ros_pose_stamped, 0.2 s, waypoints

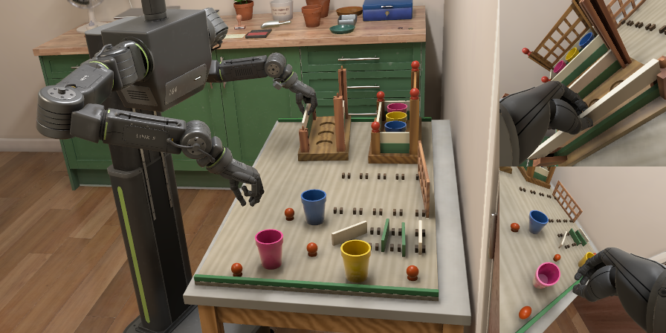R 480 -281 225, 0 0 -100, 76 64 0, 6, tips 12 30 104, 20 49 105, 5 49 106, -8 34 55, -18 33 50. L 240 496 132, -1 4 -100, -90 -43 -1, 4, tips 13 -30 105, 18 -45 104, 4 -47 105, -8 -34 56, -18 -33 50. Base. Camera 1204 -1328 910, -51 75 -43, 85 52 -10
right_pose: {position: {x: 0.4801, y: -0.2810, z: 0.2250}, orientation: {x: 0.421, y: 0.907, z: 0.001, w: 0.001}}
right_gripper: {position: 0.0061}
right_thumb: {thumb_x: 0.0123, thumb_y: 0.0300, thumb_z: 0.1044}
right_index: {index_x: 0.0197, index_y: 0.0486, index_z: 0.1051}
right_middle: {middle_x: 0.0054, middle_y: 0.0488, middle_z: 0.1055}
right_ring: {ring_x: -0.0080, ring_y: 0.0343, ring_z: 0.0551}
right_little: {little_x: -0.0178, little_y: 0.0327, little_z: 0.0501}
left_pose: {position: {x: 0.2405, y: 0.4956, z: 0.1316}, orientation: {x: -0.845, y: 0.534, z: 0.013, w: 0.014}}
left_gripper: {position: 0.0035}
left_thumb: {thumb_x: 0.0127, thumb_y: -0.0300, thumb_z: 0.1048}
left_index: {index_x: 0.0185, index_y: -0.0452, index_z: 0.1044}
left_middle: {middle_x: 0.0040, middle_y: -0.0471, middle_z: 0.1053}
left_ring: {ring_x: -0.0083, ring_y: -0.0336, ring_z: 0.0558}
left_little: {little_x: -0.0181, little_y: -0.0329, little_z: 0.0505}
base: {forward: 0.0000, left: 0.0000, turn_left: 0.000}

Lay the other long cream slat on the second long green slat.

right_pose: {position: {x: 0.4799, y: -0.2811, z: 0.2251}, orientation: {x: 0.421, y: 0.907, z: 0.001, w: 0.001}}
right_gripper: {position: 0.0062}
right_thumb: {thumb_x: 0.0123, thumb_y: 0.0302, thumb_z: 0.1041}
right_index: {index_x: 0.0193, index_y: 0.0489, index_z: 0.1058}
right_middle: {middle_x: 0.0054, middle_y: 0.0489, middle_z: 0.1056}
right_ring: {ring_x: -0.0080, ring_y: 0.0343, ring_z: 0.0552}
right_little: {little_x: -0.0176, little_y: 0.0328, little_z: 0.0502}
left_pose: {position: {x: 0.2407, y: 0.4946, z: 0.1117}, orientation: {x: -0.846, y: 0.534, z: 0.011, w: 0.010}}
left_gripper: {position: 0.0000}
left_thumb: {thumb_x: 0.0141, thumb_y: -0.0439, thumb_z: 0.1000}
left_index: {index_x: 0.0172, index_y: -0.0359, index_z: 0.1004}
left_middle: {middle_x: 0.0040, middle_y: -0.0433, middle_z: 0.1036}
left_ring: {ring_x: -0.0081, ring_y: -0.0336, ring_z: 0.0554}
left_little: {little_x: -0.0176, little_y: -0.0327, little_z: 0.0501}
base: {forward: 0.0000, left: -0.0001, turn_left: 0.000}
